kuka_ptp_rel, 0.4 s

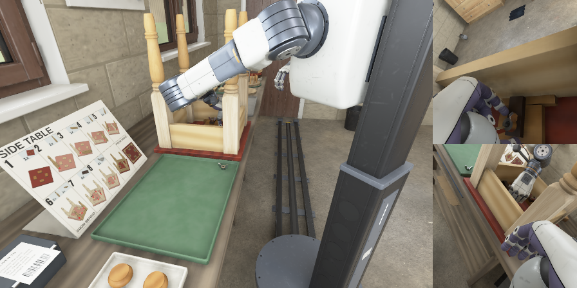R joints 30 49 -21 96 94 -91 -53, 477 -277 965, -12 7 -99, 17 98 5, 60, tips 15 9 124, 21 84 125, 4 85 126, -13 85 122, -28 87 109. L joints 55 31 -76 77 97 -62 -71, 517 76 824, 1 0 -100, 24 97 0, 20, tips 15 -23 125, 15 -71 125, 6 -43 71, -10 -41 61, -22 -40 56. Torso joints 756. Base. Camera -342 644 1284, 76 -45 -47, -52 -85 -3

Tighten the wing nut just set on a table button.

R: PTP_REL {A1 -0.05, A2 0.04, A3 0.03, A4 0.16, A5 0.01, A6 0.03, A7 0.10}
R: GRIP(60.1)
L: PTP_REL {A1 0.59, A2 1.33, A3 0.46, A4 1.34, A5 1.29, A6 -3.11, A7 -3.07}
L: GRIP(19.9)
L: SET_middle({middle_x 0.2, middle_y 0.2, middle_z 1.4})
L: SET_ring({ring_x 0.1, ring_y -0.2, ring_z 1.3})
L: SET_little({little_x -0.5, little_y -0.1, little_z 1.0})
